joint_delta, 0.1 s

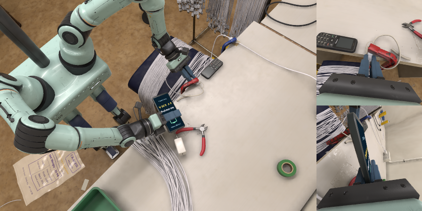R joints -11 61 12 96 111 33 -73, 422 219 84, 27 90 -34, 27 26 92, 13. L joints 32 34 -21 127 131 51 3, 330 412 6, 76 1 -65, 1 -100 0, 10. Torso joints 308. Camera 690 -8 986, -35 21 -91, 71 69 -12

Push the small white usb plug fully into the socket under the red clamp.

R501502500496495499506487 L495507505488507498502490
